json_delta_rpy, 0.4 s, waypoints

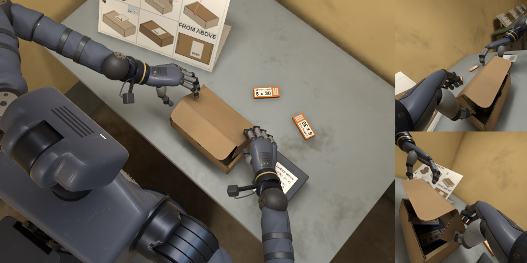R 429 -175 121, 28 49 -83, 76 41 50, 34, tips 15 26 123, 21 76 125, 4 74 125, -12 70 122, -27 72 109. L 423 46 169, 5 -43 -90, -72 61 -33, 64, tips 15 -7 125, 21 -87 125, 4 -86 125, -13 -87 122, -28 -89 109. Base. Camera 32 -281 1332, 27 19 -94, 58 -82 0

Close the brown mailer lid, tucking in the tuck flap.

{"right": {"position": {"x": -0.6, "y": 0.1, "z": -0.4}, "rotation": {"roll": -0.1, "pitch": 0.0, "yaw": 0.1}, "grip": 0.27, "thumb": {"thumb_x": 0.0, "thumb_y": 2.0, "thumb_z": 0.0}, "index": {"index_x": -0.1, "index_y": -7.3, "index_z": -0.9}, "middle": {"middle_x": 0.0, "middle_y": -2.8, "middle_z": -0.1}, "ring": {"ring_x": 0.0, "ring_y": -2.4, "ring_z": 0.0}, "little": {"little_x": 0.0, "little_y": -2.4, "little_z": 0.0}}, "left": {"position": {"x": -33.3, "y": -50.9, "z": 12.8}, "rotation": {"roll": 0.5, "pitch": 0.5, "yaw": -0.1}, "thumb": {"thumb_x": 0.1, "thumb_y": 0.1, "thumb_z": 0.0}, "index": {"index_x": 0.0, "index_y": 0.3, "index_z": -0.1}, "middle": {"middle_x": 0.1, "middle_y": -0.5, "middle_z": 0.0}, "ring": {"ring_x": 0.0, "ring_y": -0.2, "ring_z": 0.0}, "little": {"little_x": 0.1, "little_y": 0.0, "little_z": 0.0}}, "base": {"forward": -0.2, "left": 0.0, "turn_left": 0.0}}
